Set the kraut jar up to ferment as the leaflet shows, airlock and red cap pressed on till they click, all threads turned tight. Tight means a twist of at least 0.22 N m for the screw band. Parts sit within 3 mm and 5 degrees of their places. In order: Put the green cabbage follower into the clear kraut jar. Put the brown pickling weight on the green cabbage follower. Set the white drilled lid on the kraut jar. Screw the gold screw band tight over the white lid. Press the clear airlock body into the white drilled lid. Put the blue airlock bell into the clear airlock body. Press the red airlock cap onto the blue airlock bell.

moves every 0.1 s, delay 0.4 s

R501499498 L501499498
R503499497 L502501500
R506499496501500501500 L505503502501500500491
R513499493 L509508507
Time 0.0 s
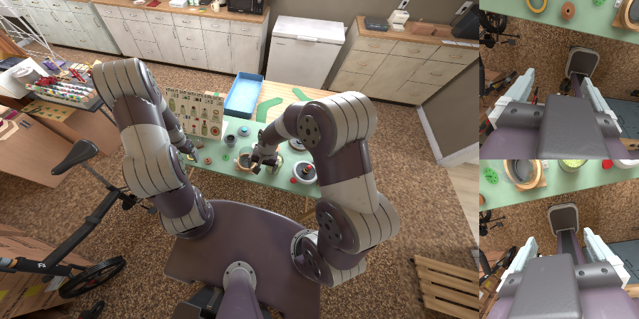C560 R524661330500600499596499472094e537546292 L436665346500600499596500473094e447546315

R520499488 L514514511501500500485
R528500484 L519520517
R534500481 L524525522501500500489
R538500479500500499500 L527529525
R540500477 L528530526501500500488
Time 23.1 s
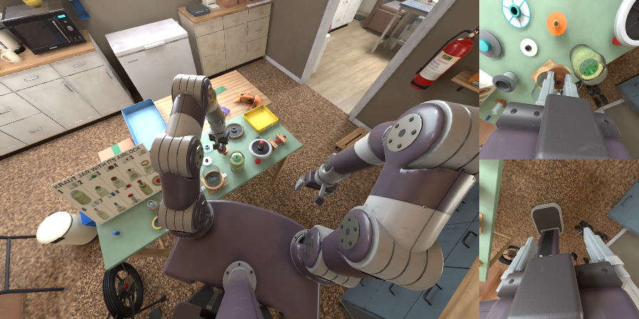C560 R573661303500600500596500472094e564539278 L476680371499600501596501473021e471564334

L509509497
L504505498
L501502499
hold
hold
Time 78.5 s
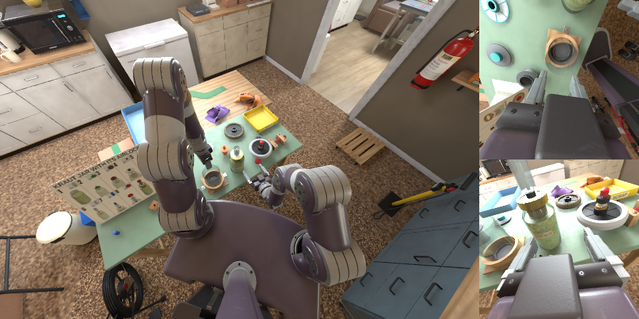C560 R521701353465526590593500536094e541617300 L452677341501600500565500424047e454551326

R528511502483508497500 L456513471500484500500
R527511499483507498500 L457513471500484501500
R528510496482508498500 L457513471500485501500
R528507494482508498500 L456513472500485501500
R527506491482507499500 L457513472500484501500
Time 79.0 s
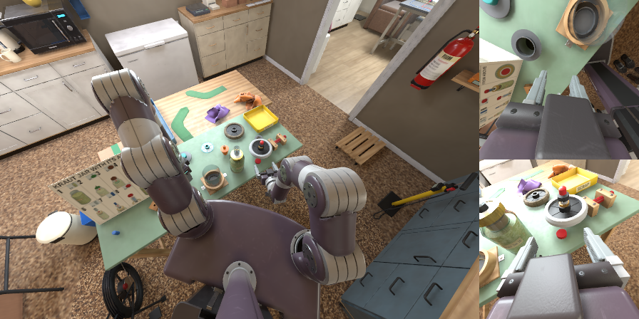C560 R536703357486544589599500516094e544610302 L430683327501600500583499444047e435556323

R526505488482507499500 L457513472500484501500
R524503487483506499500 L460512474500486501500
R515502491489504500500e507488508 L476508483501491501500
R506500497496502500500 L493503493
Re499498516 Le494501502
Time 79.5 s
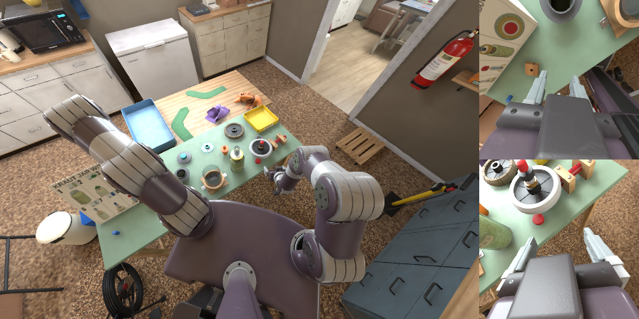C560 R552708353499573568600501501094e553597306 L403691311501600499596499474047e409564307

Re499499521 Le496500503
R501500500 L500500499500500500497
R508500493494502500500 L485504490500495500500
R518499485487505501500e512484507 L466509478500488500500e490505490
R522496480483507501500 L458511472500485500500
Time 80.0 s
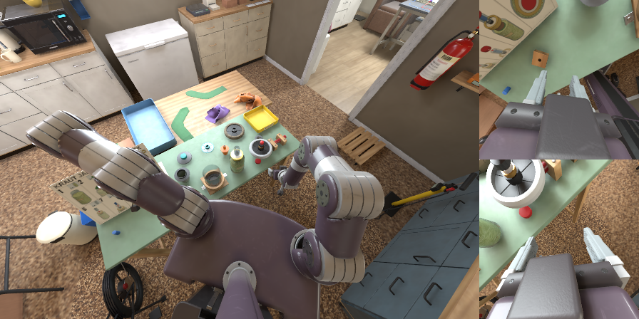C560 R556709351501580560600500497094e555594310 L397694307500600500598500481047e404567303

R522496477482507501500 L456512470501484500500
R521494476482507502500 L455512471501484501500
R521491476482507503500 L456512472500485501500
R520489475482507503500 L456512472499485501500
R518488475483506503500 L456512472499484501500
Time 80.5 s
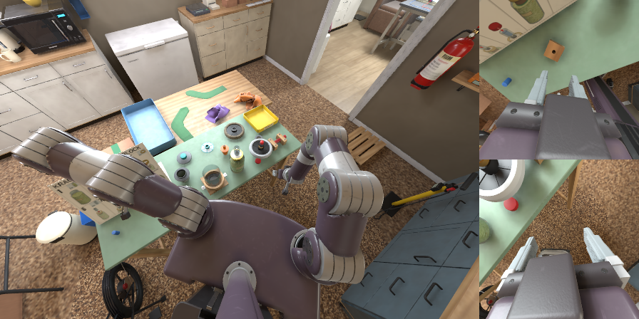C560 R563708345504590543599500490094e560587314 L382698298501600500600499499044e398571295

R514488477485506502500 L456512472500484501500
R511489481487505502500 L457512472500485501500
R508491487491503502500 L459512474499486501500
R506494492494502502500 L463512476499487501500
R504497496 L473513482500490501500
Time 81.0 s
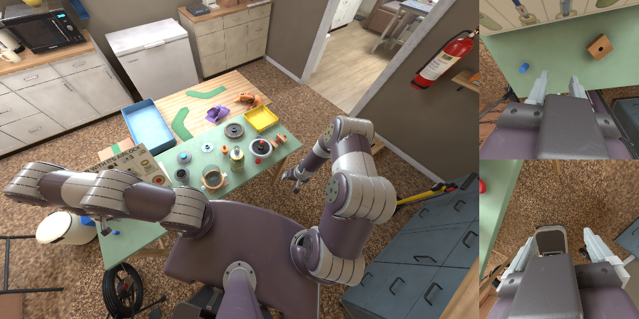C560 R573702332502599512597501478094e568578312 L358705283501600500596499529044e388583281

L483515489500493502500
L491513494
L496508497499499501500
hold
L500500499
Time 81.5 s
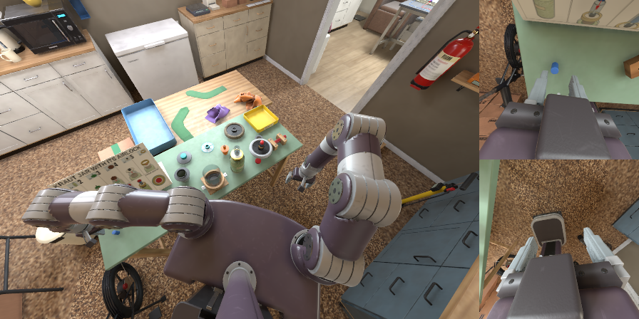C560 R576699327500600500596500473094e572574311 L338714271501600500586499551044e383604272

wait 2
L501499500
hold
L501499501
R501500500
hold
L501499500
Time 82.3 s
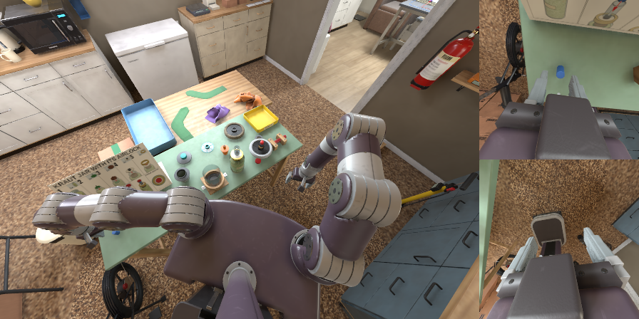C560 R576699327500600500596500473094e571574311 L337716270500600499586500551044e383607271

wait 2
L503503499
L504507498
L505512497
L505515496
L503512497
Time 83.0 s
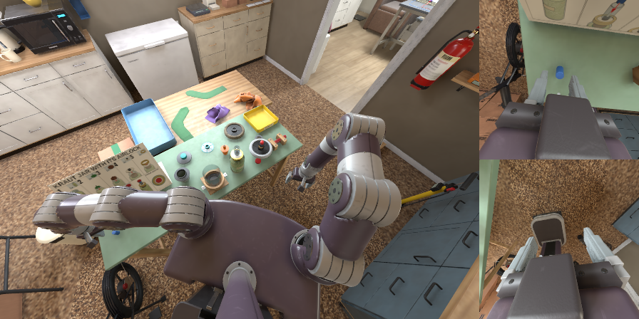C560 R576699327500600500596500473094e571574311 L337717270500600499586500551044e383607272

L501507499
hold
hold
hold
L501499499501499500460
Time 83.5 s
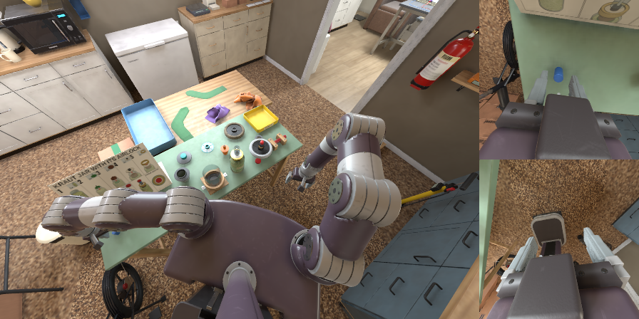C560 R576699327500600500596500473094e571574311 L338723269500600500586500551044e383612271

L501499499501499500460
L501499500500500500467
L501499500
hold
hold
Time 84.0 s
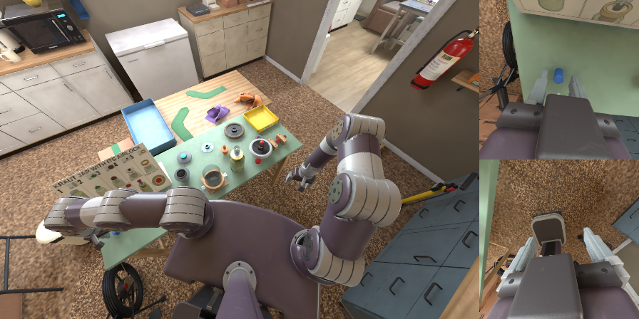C560 R576699327500600500596500473094e571574311 L339724269500600500585500552033e383613271

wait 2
L501496500
L502492500
L504484501
L509477504
L518472510
